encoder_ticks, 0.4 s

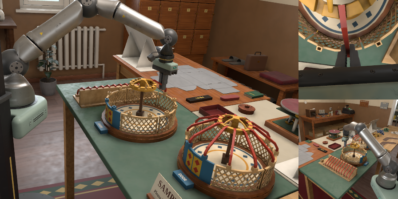R joints 45 48 -40 73 31 70 129, 281 -574 133, 0 0 -100, 57 82 0, 6. Torso joints 484. Base. Camera -963 -712 596, 91 14 -39, 19 -98 10
2556,2591,1590,2883,2397,2841,3517,6,484,0,0,2048

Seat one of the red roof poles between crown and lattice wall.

2556,2595,1592,2887,2400,2834,3516,0,484,0,0,2048
